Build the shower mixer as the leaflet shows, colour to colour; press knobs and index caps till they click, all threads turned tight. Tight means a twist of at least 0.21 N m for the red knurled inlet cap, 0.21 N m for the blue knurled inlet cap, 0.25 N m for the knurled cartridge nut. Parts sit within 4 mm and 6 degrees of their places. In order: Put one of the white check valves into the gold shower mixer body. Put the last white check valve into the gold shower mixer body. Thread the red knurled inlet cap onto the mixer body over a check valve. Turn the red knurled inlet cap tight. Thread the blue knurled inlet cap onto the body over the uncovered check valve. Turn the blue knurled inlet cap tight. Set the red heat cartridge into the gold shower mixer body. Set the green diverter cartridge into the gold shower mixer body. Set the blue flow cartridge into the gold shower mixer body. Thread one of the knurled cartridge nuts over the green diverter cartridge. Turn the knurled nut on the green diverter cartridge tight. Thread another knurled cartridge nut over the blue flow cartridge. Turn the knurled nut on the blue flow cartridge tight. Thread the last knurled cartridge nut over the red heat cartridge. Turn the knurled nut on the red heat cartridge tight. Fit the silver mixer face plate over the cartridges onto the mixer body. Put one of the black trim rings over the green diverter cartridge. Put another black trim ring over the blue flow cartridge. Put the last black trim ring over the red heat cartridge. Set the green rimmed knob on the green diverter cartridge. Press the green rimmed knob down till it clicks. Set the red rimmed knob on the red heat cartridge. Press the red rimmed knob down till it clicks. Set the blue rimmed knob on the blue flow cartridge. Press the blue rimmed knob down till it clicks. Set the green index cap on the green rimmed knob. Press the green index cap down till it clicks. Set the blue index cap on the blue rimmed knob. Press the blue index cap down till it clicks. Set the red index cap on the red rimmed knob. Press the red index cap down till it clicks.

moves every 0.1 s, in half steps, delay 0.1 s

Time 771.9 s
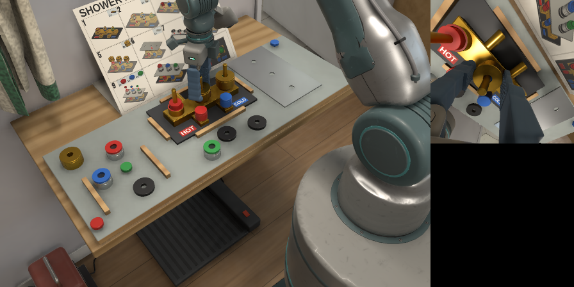C547 R485676467501600500548500588052e523540416

R512498489499556499500
R506498494500524500500
hold
hold
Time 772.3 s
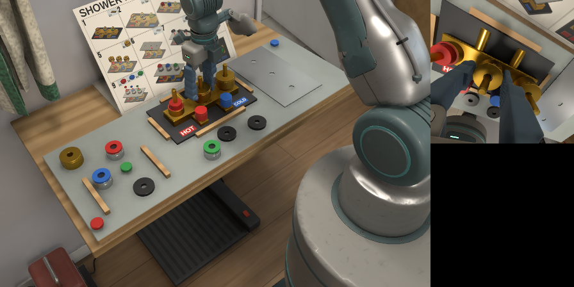C547 R487676465501600499567500574051e524539416

R501498499501506499510
R501498499501504499505
hold
hold
hold
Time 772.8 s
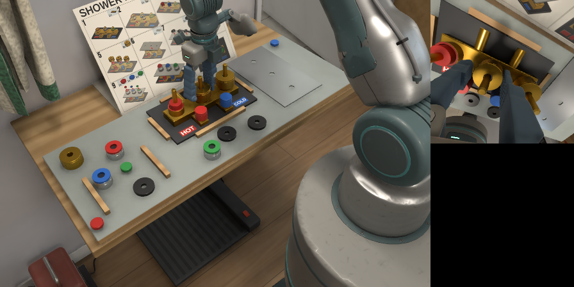C547 R487676465501600500568499574056e524539416

R501498499500502500500
R503498500
R504498501
hold
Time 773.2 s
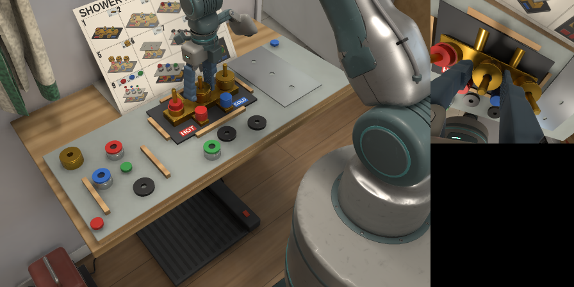C547 R487676466501600500568499573056e524539416

hold
hold
R500482497
R500462497
R499430496500498500500
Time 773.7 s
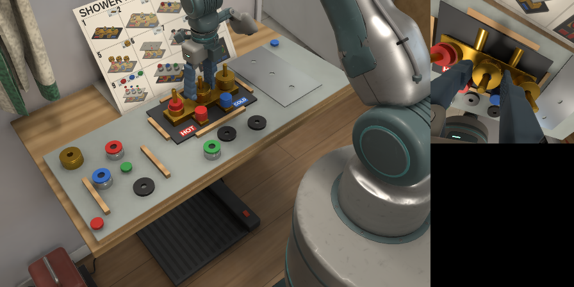C547 R487674466501600500568499573056e524539415

R494408494500492500503
R479404481500474500500
R460424467500454500500
R436464451500432500500
